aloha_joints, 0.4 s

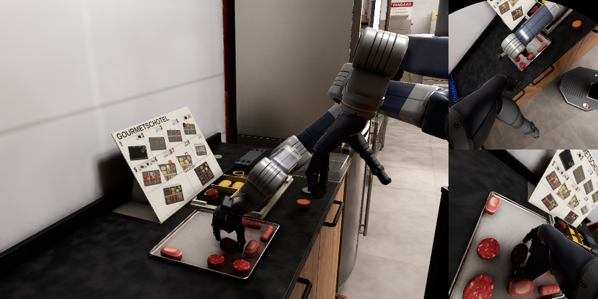R joints 1 51 -68 75 11 -108 104, 517 -39 25, 0 0 -100, 66 -75 0, 42, tips 15 8 124, 15 86 126, 6 44 74, -10 40 66, -21 39 59. L joints -61 98 58 125 -100 -114 -100, 303 186 272, -30 22 -93, -76 53 37, 96, tips 15 12 123, 21 -106 124, 4 -106 125, -13 -107 122, -28 -104 102. Torso joints 669. Base. Camera 567 792 549, -5 -95 -31, -100 6 -3
[-1.069, 1.703, 1.009, 2.182, -1.745, -1.988, -1.742, 1.00, 0.015, 0.012, 0.123, 0.021, -0.106, 0.124, 0.004, -0.106, 0.125, -0.013, -0.107, 0.122, -0.028, -0.104, 0.102, 0.023, 0.895, -1.195, 1.304, 0.192, -1.892, 1.818, 0.44, 0.015, 0.008, 0.124, 0.015, 0.086, 0.126, 0.006, 0.044, 0.074, -0.010, 0.040, 0.066, -0.021, 0.039, 0.059, 0.669, 0.000, 0.000, 0.000]

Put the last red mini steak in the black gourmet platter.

[-1.069, 1.703, 1.009, 2.182, -1.745, -1.988, -1.742, 1.00, 0.015, 0.012, 0.123, 0.021, -0.106, 0.124, 0.004, -0.106, 0.125, -0.013, -0.107, 0.122, -0.028, -0.104, 0.102, 0.024, 0.885, -1.199, 1.297, 0.185, -1.879, 1.823, 0.42, 0.015, 0.010, 0.124, 0.015, 0.084, 0.126, 0.006, 0.044, 0.074, -0.010, 0.040, 0.065, -0.021, 0.039, 0.060, 0.669, 0.000, 0.000, 0.000]
